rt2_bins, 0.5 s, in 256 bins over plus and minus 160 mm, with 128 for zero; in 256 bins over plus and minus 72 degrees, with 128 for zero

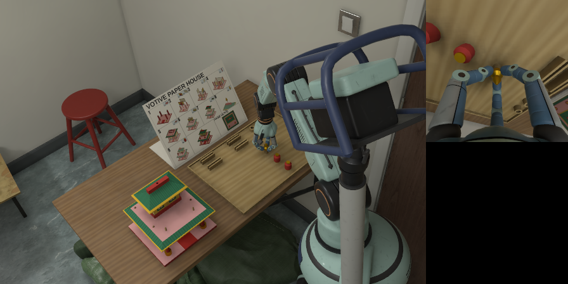R 314 -450 39, 0 -1 -100, 87 -50 0, 15, tips 0 -16 146, 14 8 146, -13 8 146. Base. Camera -25 841 1376, 29 -66 -69, -94 -32 -10

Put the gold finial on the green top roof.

0 142 151 178 128 128 128 253 128 124 130 131 130 132 123 130 132 128 128 128
